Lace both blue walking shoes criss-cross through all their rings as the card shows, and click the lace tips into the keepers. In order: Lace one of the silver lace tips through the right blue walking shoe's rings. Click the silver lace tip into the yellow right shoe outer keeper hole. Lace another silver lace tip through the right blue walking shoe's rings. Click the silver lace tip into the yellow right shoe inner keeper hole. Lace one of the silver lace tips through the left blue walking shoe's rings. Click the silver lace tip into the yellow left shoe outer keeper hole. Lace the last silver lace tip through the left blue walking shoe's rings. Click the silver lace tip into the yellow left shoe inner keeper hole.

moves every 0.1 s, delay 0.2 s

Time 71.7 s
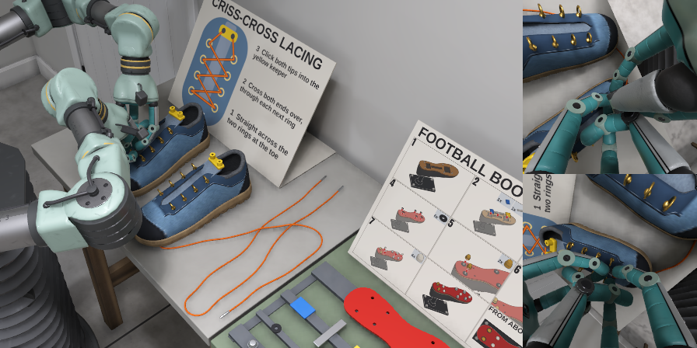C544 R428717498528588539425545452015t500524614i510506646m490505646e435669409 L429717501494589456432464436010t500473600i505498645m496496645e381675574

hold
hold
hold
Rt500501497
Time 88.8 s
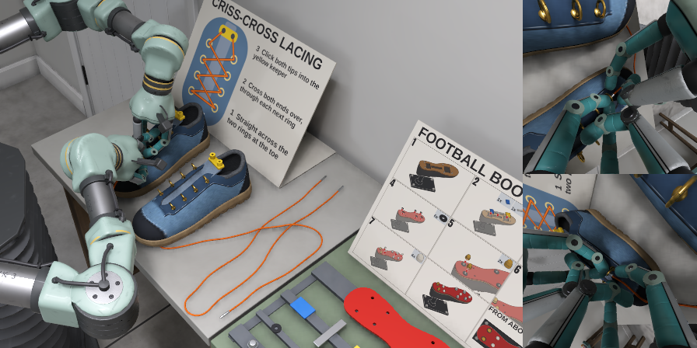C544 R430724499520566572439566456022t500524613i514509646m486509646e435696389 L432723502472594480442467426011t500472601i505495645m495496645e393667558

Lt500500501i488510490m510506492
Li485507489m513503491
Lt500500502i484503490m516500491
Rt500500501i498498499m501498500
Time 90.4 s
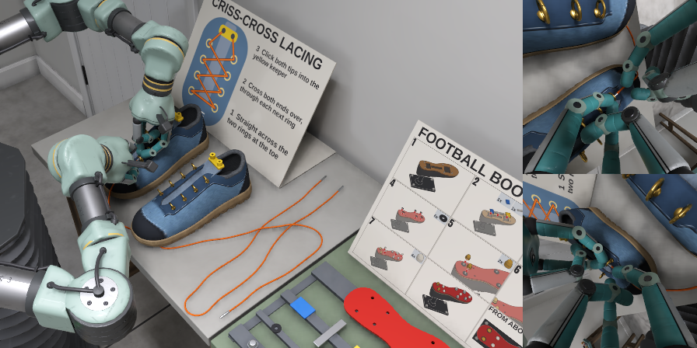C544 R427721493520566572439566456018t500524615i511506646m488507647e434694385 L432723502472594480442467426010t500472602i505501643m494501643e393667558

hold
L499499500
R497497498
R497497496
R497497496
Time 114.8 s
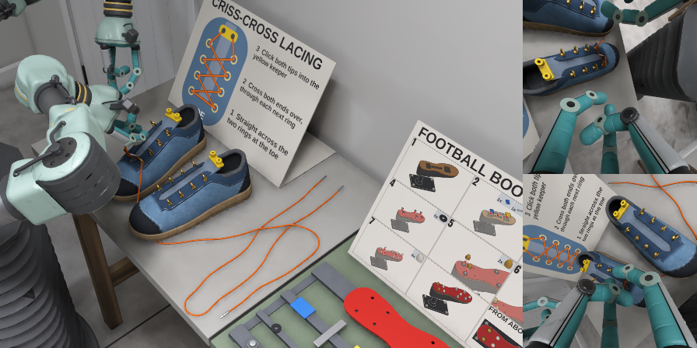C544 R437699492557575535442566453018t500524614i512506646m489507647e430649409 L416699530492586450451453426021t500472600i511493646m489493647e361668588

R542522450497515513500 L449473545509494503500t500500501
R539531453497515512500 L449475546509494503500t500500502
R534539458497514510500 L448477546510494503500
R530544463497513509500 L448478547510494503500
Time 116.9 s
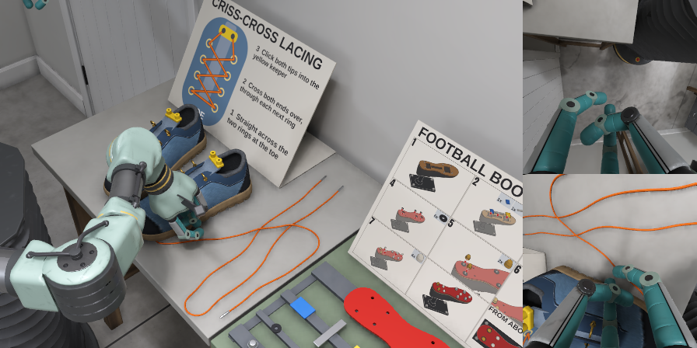C544 R464732458541591512413542476018t500524614i512506646m489507647e433673381 L365679579495598480474479406020t500472600i511493646m489493647e307656595

R511514503500501500500
R512515504 Lt500499502
R511515503
R508512502500501500500
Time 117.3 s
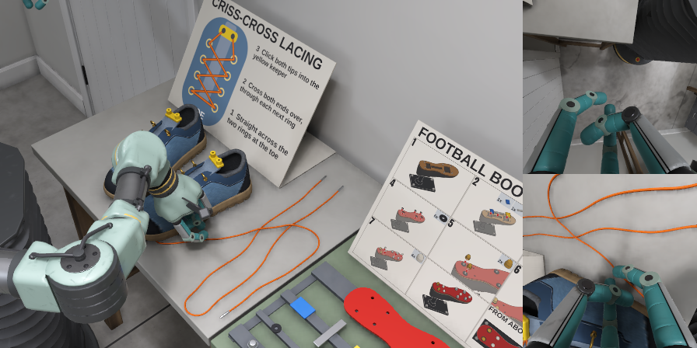C544 R467735458541591511413542476018t500524614i512506646m489507647e434675382 L365679579495598480474479406020t500472601i511493646m489493647e307656595

R505510501 Lt500500498
R503507500 Lt500501498
R501506499m499500500
R500504499
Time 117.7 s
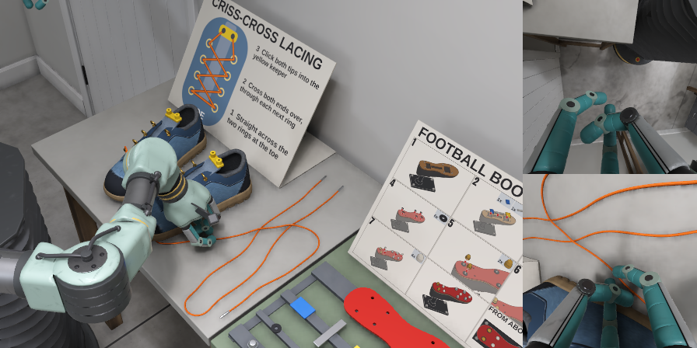C544 R470740460541591511412542477018t500524614i512506646m489507647e435678384 L365679579495598480474479406021t500471602i511493646m489493647e307656595

R500503499m498501500
Rm497501500 Lt500500501
Rm496502501 Lt500499501
Ri500501501 Lt500499502
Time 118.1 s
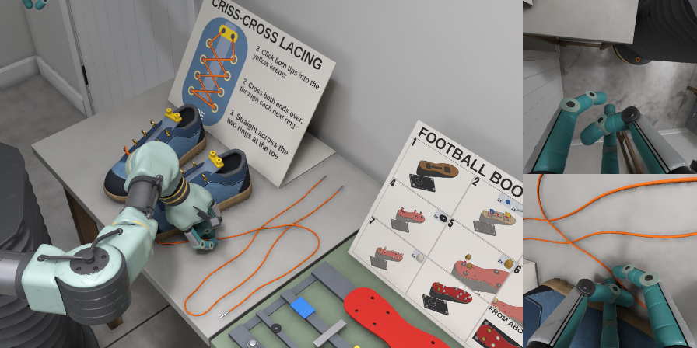C544 R471742460541591511412542477018t500524614i512506646m489506646e435680384 L365679579495598480474479406020t500472600i511493646m489493647e307656595

Ri501502502m496503502
hold
Ri502503502m496503503 Lt500501498
R499501500i499501502m500501503
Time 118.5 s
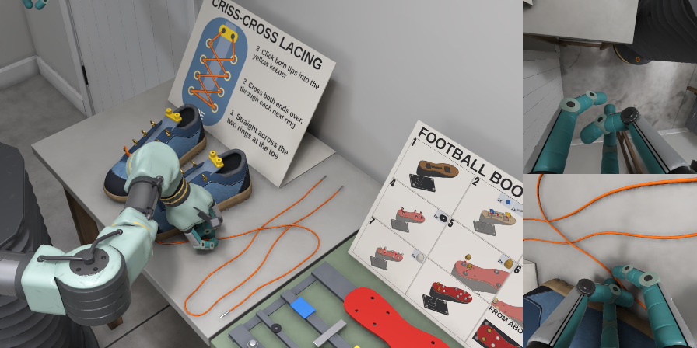C544 R471742459541591511412542477018t500524614i511506646m488507646e435680384 L365679579495598480474479406021t500472603i511493646m489493647e307656595

Ri487494495m511494497
hold
Rm509495496
hold
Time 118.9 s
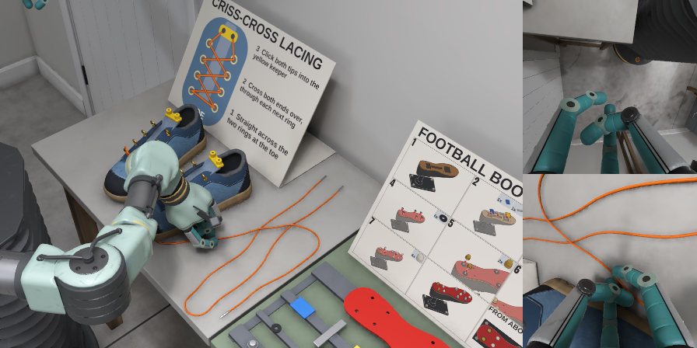C544 R471742460541591511412542477014t500524614i509505647m490506647e435680384 L365679579495598480474479406020t500472601i511493646m489493647e307656595

Lt500499501
Rt500500498 Lt500499502
hold
hold
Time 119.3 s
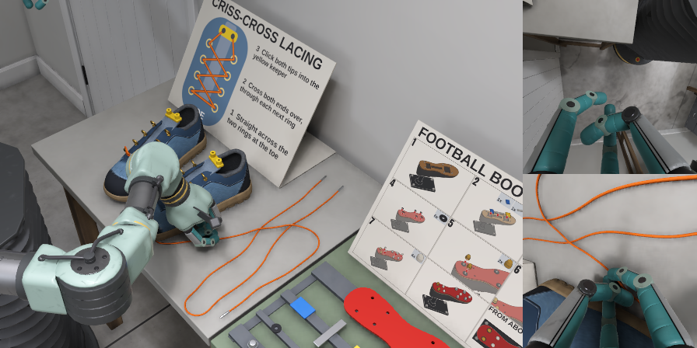C544 R471742460541591511412542477009t500524614i505502645m493502646e435680384 L365679579495598480474479406021t500472601i511493646m489493647e307656595

Lt500501498
Rt500500501
hold
Rt500499502
hold
Rt500500498 Lt500499501
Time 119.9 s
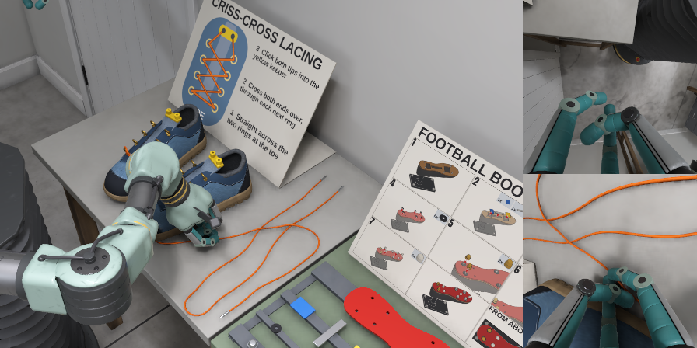C544 R471742460541591511412542477009t500524613i505502645m493502646e435680384 L365679579495598480474479406020t500472600i511493646m489493647e307656595

R499498499t500500497
R499496499 Lt500499502
R499493499 Lt500500501
R499489499
R499487499 Lt500501498
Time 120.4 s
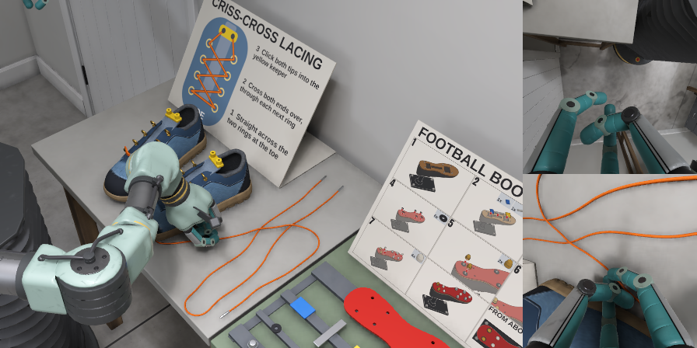C544 R471742460541591511412542477008t500524611i505502645m493502646e435680384 L365679579495598480474479406021t500472602i511493646m489493647e307656595

R499487499t500500501
R500490499t500500502
R500493499t500500502
hold
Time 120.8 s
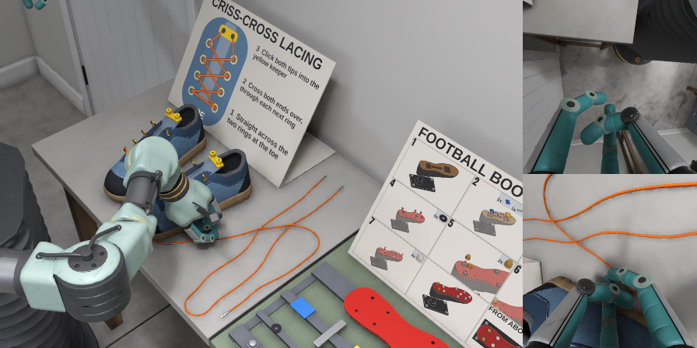C544 R471739460541591511412542477008t500524611i505502645m493502646e435678384 L365679579495598480474479406020t500472601i511493646m489493647e307656595

Rt500500498 Lt500499501
hold
Rt500500498 Lt500499502
Ri499502500m499503500 Lt500500501
Ri504504501m498504500
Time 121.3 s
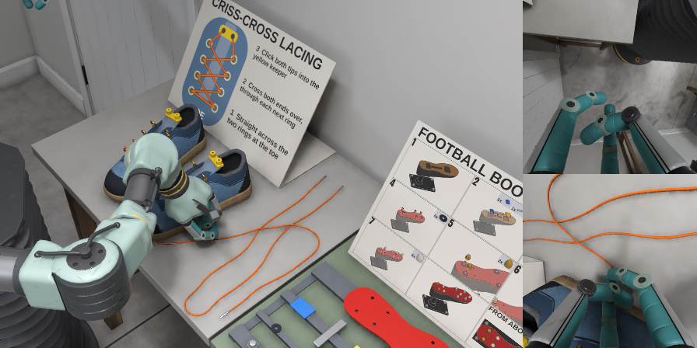C544 R471737460541591511412542477008t500524612i505502645m493502646e435677384 L365679579495598480474479406021t500472601i511493646m489493647e307656595

Rt500500501i505504501m498504500 Lt500501498
hold
Rt500500502
Rt500500502
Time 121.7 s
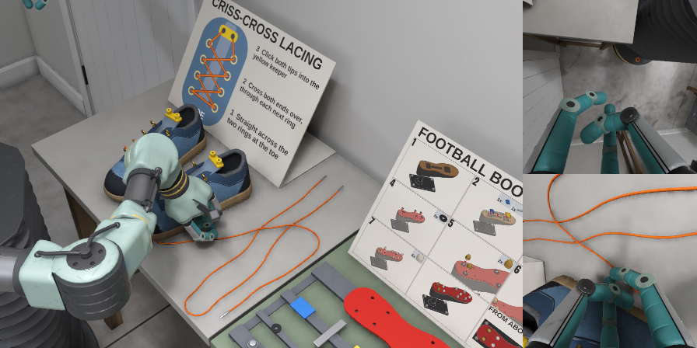C544 R471737460541591511412542477012t500524611i507504646m491504646e435677384 L365679579495598480474479406021t500472602i511493646m489493647e307656595

Rt500500501m499500500
Rt500500498 Lt500500501
hold
Lt500499502
hold
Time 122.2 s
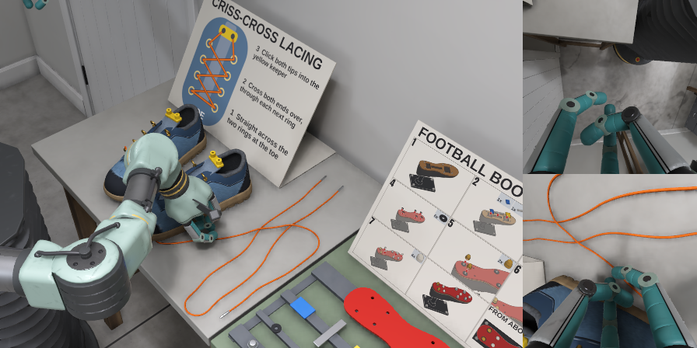C544 R471737460541591511412542477015t500524612i510506646m490506646e435677384 L365679579495598480474479406020t500472601i511493646m489493647e307656595

hold
Rt500500501 Lt500500498
hold
Rt500500502
R499498498501501500500t500500502 L500498498
R500495497501503501500t500500502 L502499496500501500500
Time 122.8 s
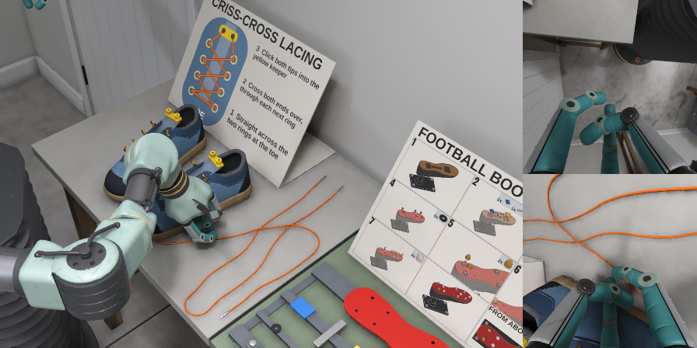C544 R471737460541591511412542477016t500524612i510506646m490506646e435677384 L365679579495598480474479406021t500472601i511493646m489493647e307656595

R501492494502508503500 L506500492500503500500t500500501
R503487491503514505500t500500501 L511501485500505501500t500500502
R504485488505521508500t500500498 L518503478500508501500
R505484486506528510500t500500498 L526504470500511502500
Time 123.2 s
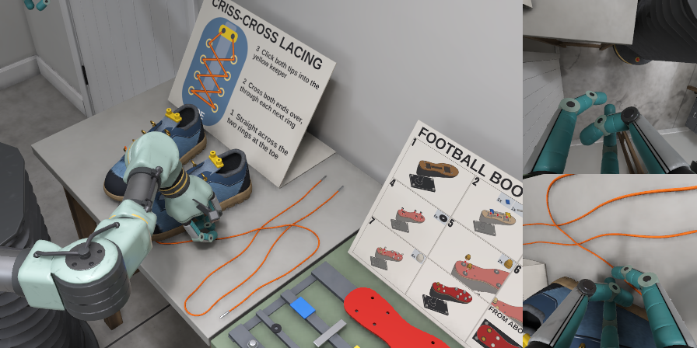C544 R471736459540591510411541480016t500524614i510506646m490506646e434676384 L366679578495598480473479406021t500472601i511493646m489493647e308656595

R506485484506533512500t500500499 L532507464499513502500
R507486483506536512500 L536509459498515503500t500500498
R507488482505536511500t500500501 L539512457498516503500
R506489481504537511500t500500501 L540513456498516502500
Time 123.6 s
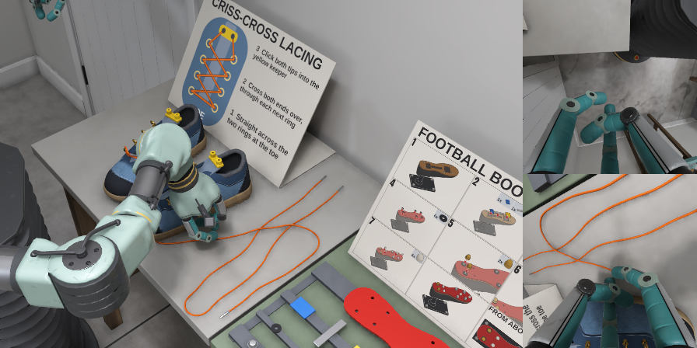C544 R473731454531595505406530514016t500524612i510506646m490506646e434675384 L375681569489598481462478410021t500472602i511493646m489493647e317654594

R506491481503537510500t500500502 L540514455497515502500
R506492480502537510500 L540514455497514502500
R506494480501538509500 L539515455497513502500t500500501
R506495479500538509500t500500498 L540516455497513502500
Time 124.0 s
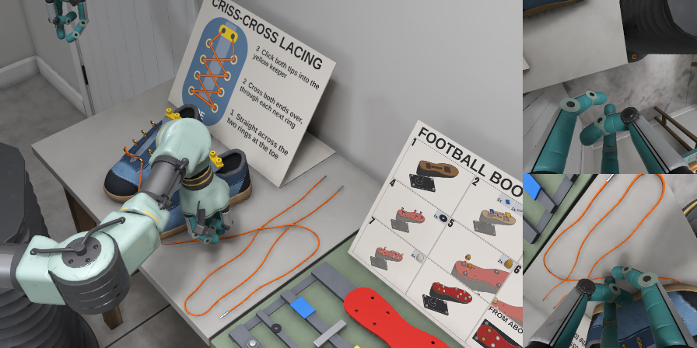C544 R475728448520598498418518554016t500524614i510506646m490506646e434673385 L388686554482597481447474419021t500472600i511493646m489493647e334650592

R506496479498538508500t500500498 L539516456497513502500t500500502e556497476
R507496478497538507500t500500499 L539517456497513502500e555498473
R507497478496538506500 L539518456497513502500
R506498479495538506500t500500501 L539519457496513502500t500500498
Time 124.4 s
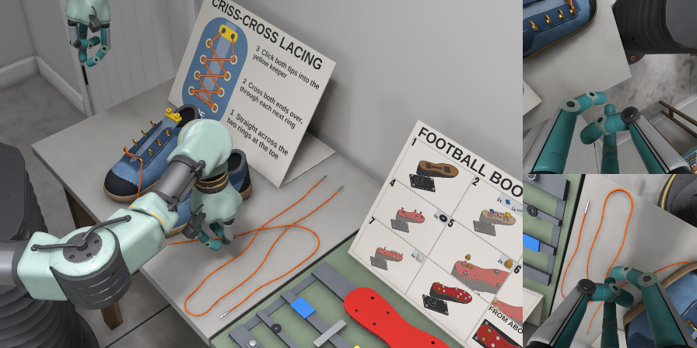C544 R477727441507599492447511584016t500524613i510506646m490506646e434672386 L401691540476595481436470429021t500472602i511493646m489493647e353649585

R506500480494537506500t500500501 L538519457496514502500
R506501480493537505500t500500501 L537520459496514502500
R506502480492537504500 L536520460496513502500
R505502481490537504500t500500499 L534520463496513502500
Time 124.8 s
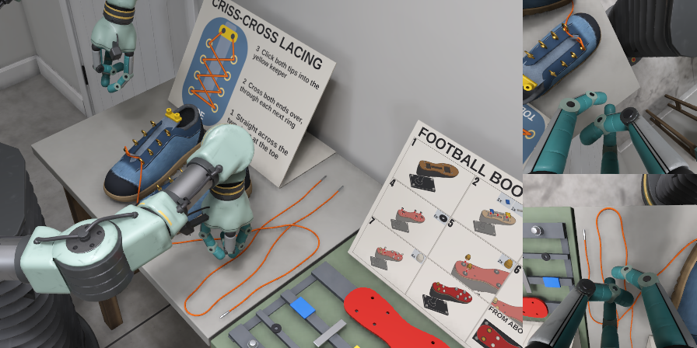C544 R479727435497599487481513597016t500524614i510506646m490506646e435672389 L413697527471594482428466439021t500472601i511493646m489493647e370649575

R504503483489537503500 L531519466496512502500t500500501
R504503484488537503500 L526518470496511501500
R504504485488536502500 L522516474497508501500t500500502
R504506485487535502500t500500501 L518513479497506500500
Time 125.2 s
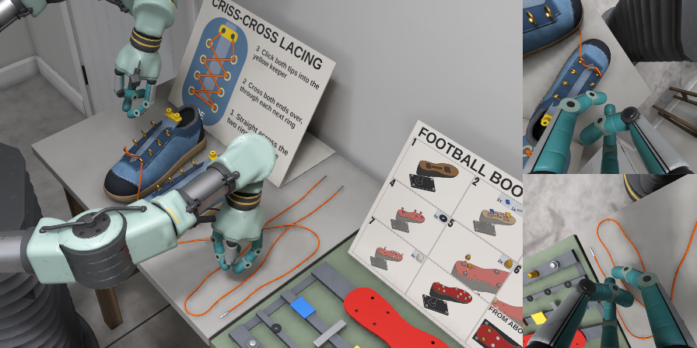C544 R481728428483596480527524593016t500524613i510506646m490506646e436672394 L425705513464592483421460454021t500471601i511493646m489493647e385652562

R504507486487532501500 L514511483498504500500
R503507487488527500500 L510509488499503500500t500500498
R502507489490521500500 L507507491
R501505491493513500500t500500499 L504504494t500501498
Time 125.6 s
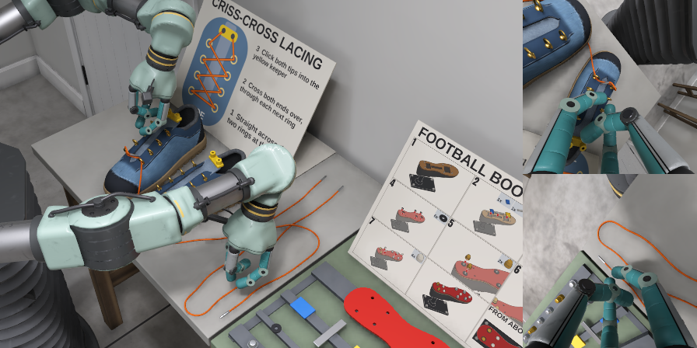C544 R482730423472593476557536574016t500524614i510506646m490506646e436673404 L431709507462591482418459461021t500472603i511493646m489493647e393655554

R499504494496507500500 L502502496
hold
Lt500500501
Rt500500501 L499499499t500499502
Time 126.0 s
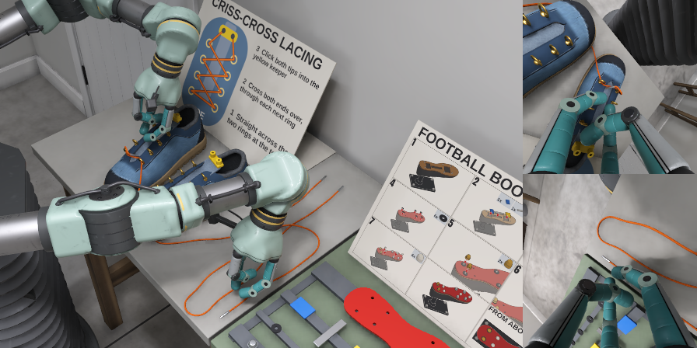C544 R484733420467590473570543557016t500524613i510506646m490506646e436677413 L434711504462591483417458462020t500472600i511493646m489493647e395657550

hold
hold
hold
Rt500500499 Lt500501499
Lt500501498
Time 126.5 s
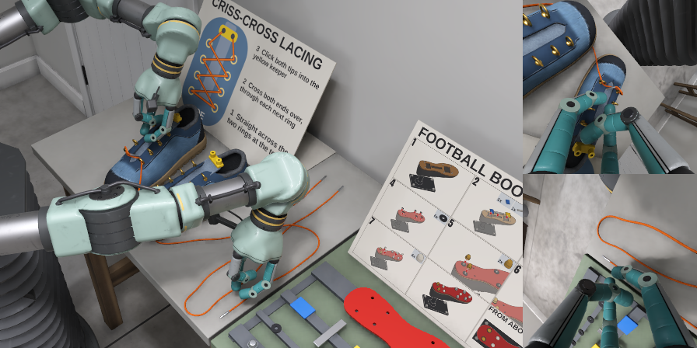C544 R484733420467590473570543557016t500524614i510506646m490506646e436677413 L434711504462591483417458462021t500472602i511493646m489493647e395657550

L498499500
R496499499
Rt500500501
Lt500500501
Lt500499502
hold
Rt500500499
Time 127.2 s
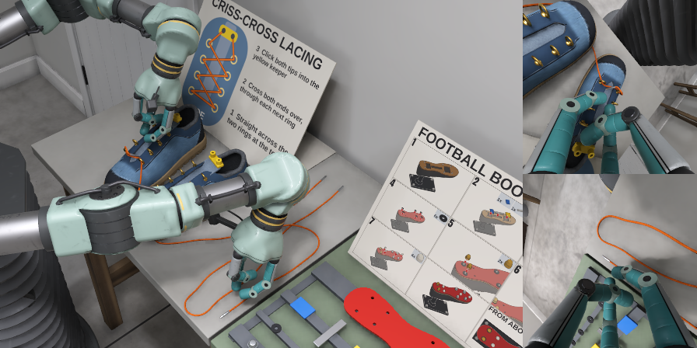C544 R484733420467590473570543557016t500524614i510506646m490506646e436678414 L434711504462591483417458462020t500472600i511493646m489493647e395657550

L498499501
R494496502501498500500 L499499502499498501500t500501499
R491492505503496500500 L499499505498495502500t500501498
R487485511506491501500t500500501 L501498510497489504500
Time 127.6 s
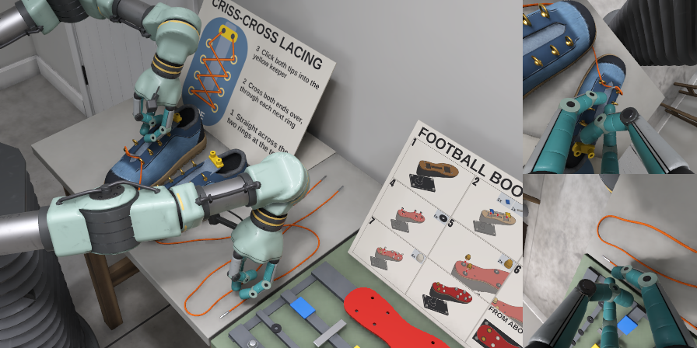C544 R484733420467590473570543557016t500524613i510506646m490506646e436678414 L434711504462591483417458462021t500471602i511493646m489493647e395657550

R482479516509485501500 L501498514496483506500
R478476522513478502500 L502498516495481507500
R475475526516473502500 L501498516495482507500t500500501
R473476529517470502500t500500499 L501498512496486505500t500499502
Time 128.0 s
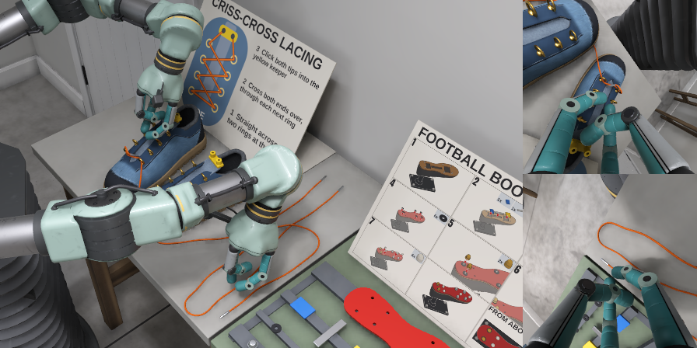C544 R482729423469592475564540565016t500524614i510506646m490506646e436673407 L434711506461589476423454455020t500472600i511493646m489493647e394659553

R472477532518468501500 L500499507498491503500
R471479534517467500500
R470481537517466499500
R468482539516466498500t500500501 Lt500501499
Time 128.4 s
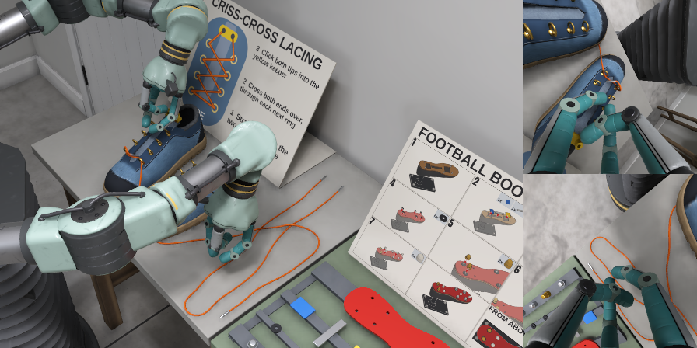C544 R474722433474595482538527589016t500524613i510506646m490506646e435668397 L435711511460585465436447445021t500472602i511493646m489493647e393662557

R467484541516466498500 Lt500501498
R466486542515465497500
R466487543514465496500
R465489544514465495500t500500499
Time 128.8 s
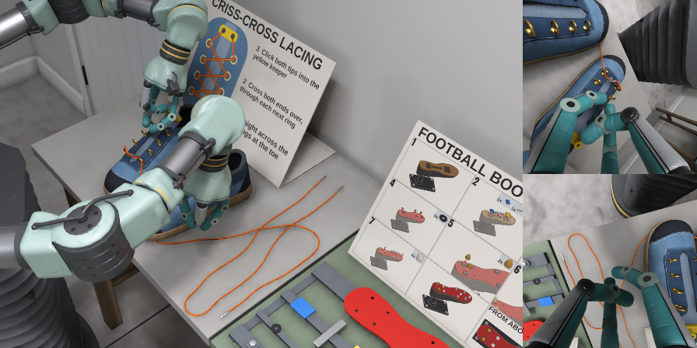C544 R466717444481598491505511599016t500524614i510506646m490506646e435667393 L435711511460585465437447444021t500472601i511493646m489493647e392662557

R465490544513465495500 Lt500500501
R465493544513465494500 Lt500499502
R466494544512465493500
R466496543511465492500t500500501
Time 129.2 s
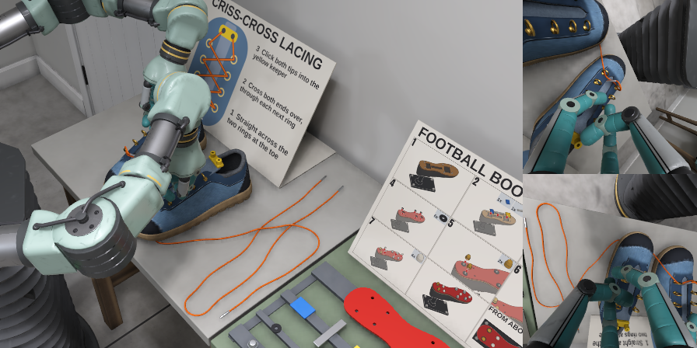C544 R455713459488599500466496594016t500524614i510506646m490506646e435667396 L435711511460585465437447444020t500472600i511493646m489493647e392662557

R467497542511465491500e502510524
R468499540510465490500 Lt500501499
R469501539510465489500 Lt500501498
R471502537509466488500t500500499
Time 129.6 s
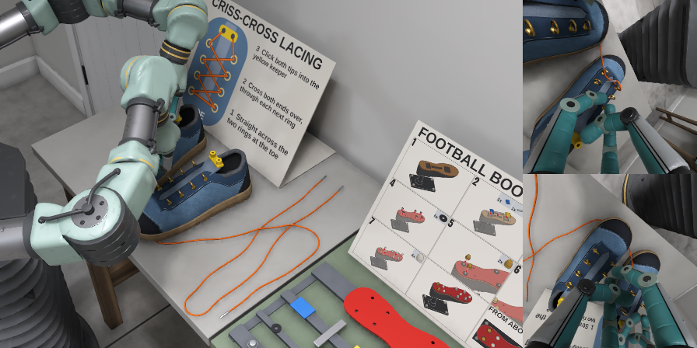C544 R444712474494599509431489571016t500524614i510506646m490506646e435669402 L435711511460585465436447444021t500472602i511493646m489493647e392662557

R472505534508467488500
R474507531507470488500
R477508527505475490500 Lt500500501
R481508522504482492500t500499501 Lt500499502
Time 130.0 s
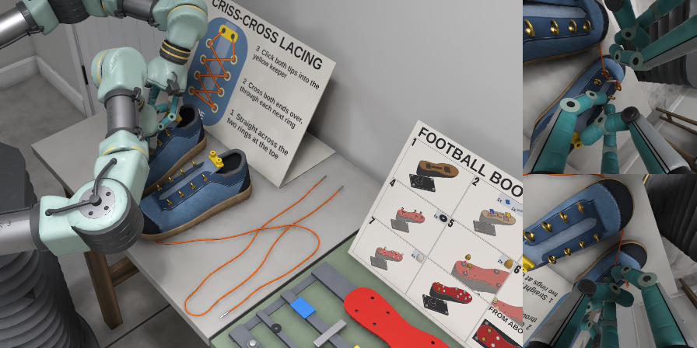C544 R434713489502598520406495533016t500524613i510506646m490506646e436671410 L435711511460585465436447444020t500472600i511493646m489493647e392662557

R485507517502489495500
R490506512502494497500
R494504507 L499498499
R496502503t500501499 Lt500501498
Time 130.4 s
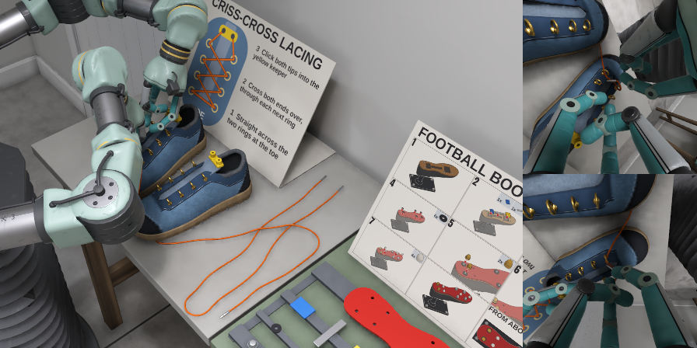C544 R427716498506596525400504509015t500524614i510506646m490506646e435673415 L435711511460585465436447444021t500472602i511493646m489493647e392662557

hold
hold
hold
Rt500500501
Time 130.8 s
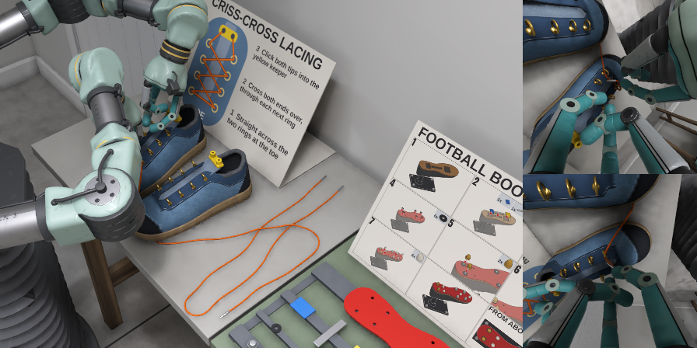C544 R426717500507596527400505507016t500524613i510506646m490506646e435674417 L435711511460585465436447444020t500472600i511493646m489493647e393662557

Lt500499501
hold
L499499498t500499502
Rt500500499
Lt500500501
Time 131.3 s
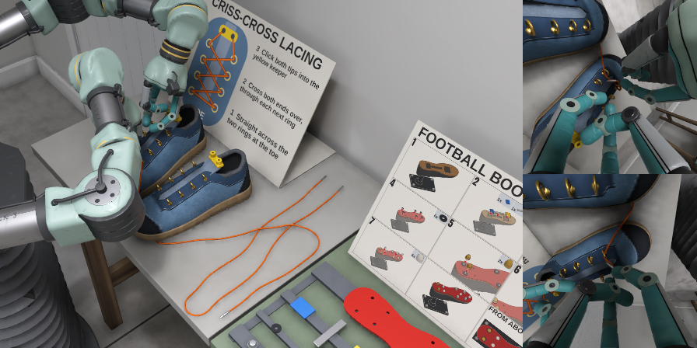C544 R426717500507596527400505507016t500524614i510506646m490506646e435674417 L435711511460585465436447444021t500472601i511493646m489493647e393662557

Lt500501498
hold
Rt500500501
hold
R500502500500499501500
R502505501499498502500 Lt500500501
R503509503499496503500t500500499
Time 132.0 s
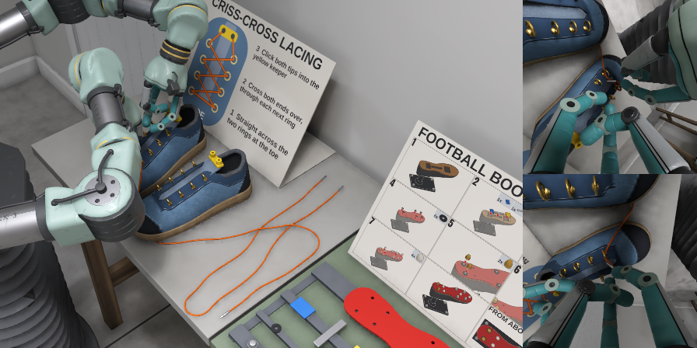C544 R426717500507596527400505507016t500524614i510506646m490506646e435674417 L435711511460585465436447444020t500472600i511493646m489493647e393662557

R503512504499495503500 Lt500499502
R501512503500496502500
R499510503
R498507501t500499501 Lt500500498
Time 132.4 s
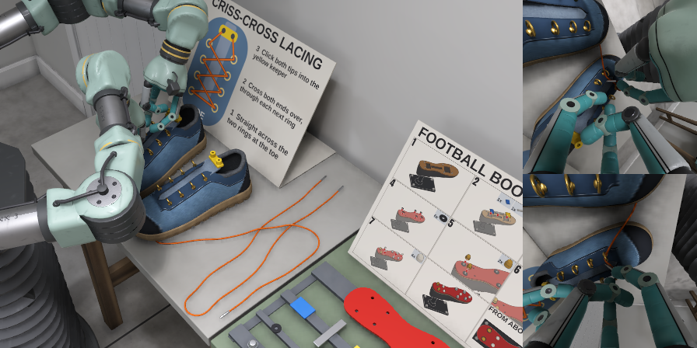C544 R427719501504597526400503504016t500524614i510506646m490506646e435676418 L435711511460585465436447444021t500472601i511493646m489493647e393662557

R497504501 Lt500501498
R498502500t500500501
hold
Rt500500499
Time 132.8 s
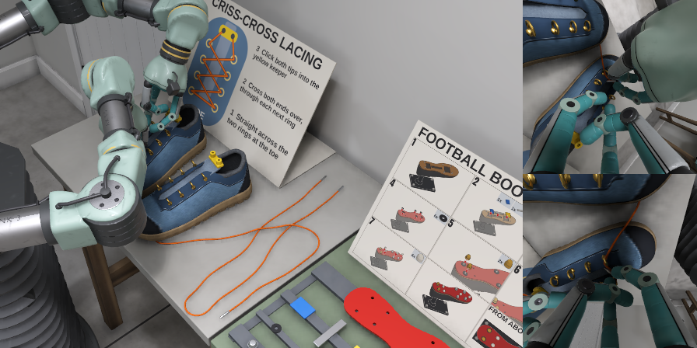C544 R427723502502597526400501501015t500524614i510506646m490506646e435678418 L435711511460585465436447444021t500472601i511493646m489493647e393662557

Lt500500501
Rt500500499
Lt500499502
Rt500500501i492496496m508496496
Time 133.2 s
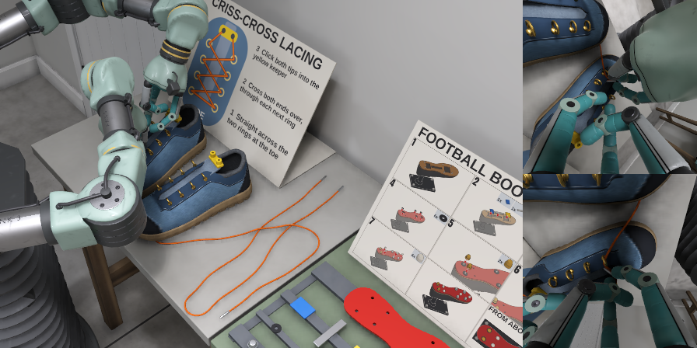C544 R427723502502597526400501501015t500524613i510506646m490506646e435678418 L435711511460585465436447444020t500472601i511493646m489493647e393662557

hold
Ri494496497 Lt500500498
Ri496497498m505497498
Rt500500499i492497497m508496497 Lt500501498
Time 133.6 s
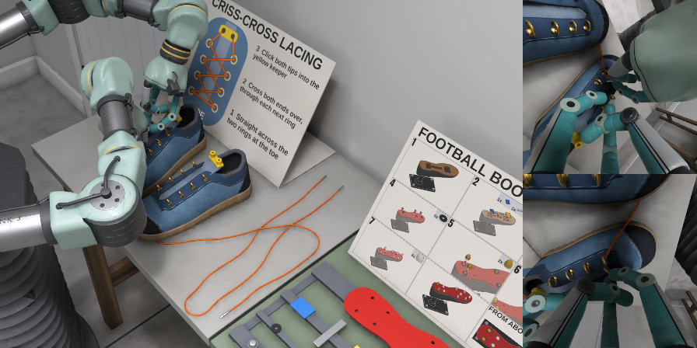C544 R427723502502597526400501501009t500524614i506503644m494503644e435678418 L435711511460585465436447444021t500471603i511493646m489493647e393662557

Ri489497495m511496495
Ri486497493m514496493
Ri484497491m516496491 Lt500500501
Rt500500501i482498489m517496489 Lt500500502
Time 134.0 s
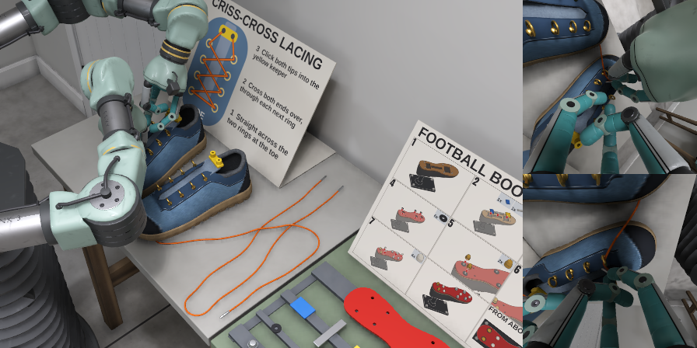C544 R426723502502597526400501501007t500524613i506501645m495501645e435678418 L435711511460585465436447444021t500472600i511493646m489493647e393662557

hold
hold
hold
Lt500500498
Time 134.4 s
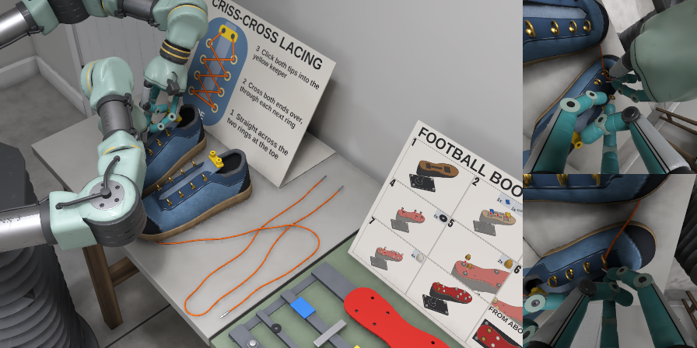C544 R426723502502597526400501501007t500524614i506501645m495501645e435678418 L435711511460585465436447444020t500472602i511493646m489493647e393662557

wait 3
R499498499
R499497499 Lt500500501
R499496499 Lt500500502
hold
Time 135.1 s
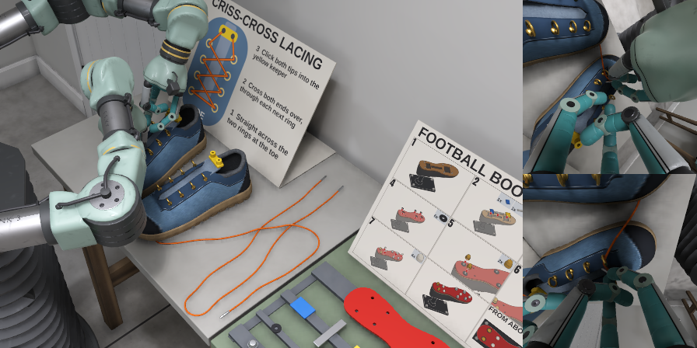C544 R426723502502597526400501501007t500524614i506501645m495501645e435678418 L435711511460585465436447444021t500472600i511493646m489493647e393662557

R499497499
R499497499
Lt500500498
hold
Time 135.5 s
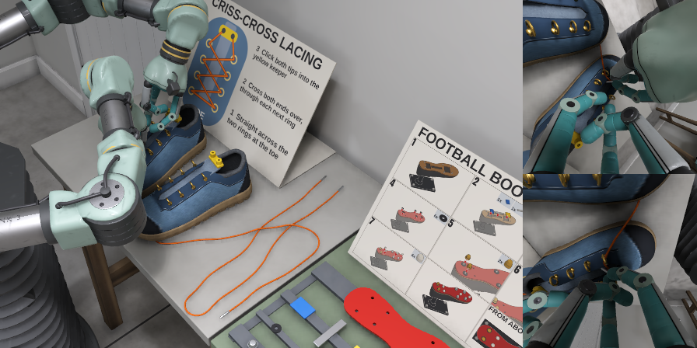C544 R427723502502597526400501501007t500524614i506501645m495501645e435678418 L435711511460585465436447444020t500472602i511493646m489493647e393662557

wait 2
R499498499500499500500 L497498499500499498500
R499497499501497499500 L495498500499498497500t500500501
R499495500502494497500 L492498501498495494500t500500502
R499493500503492495500 L490498503497493491500
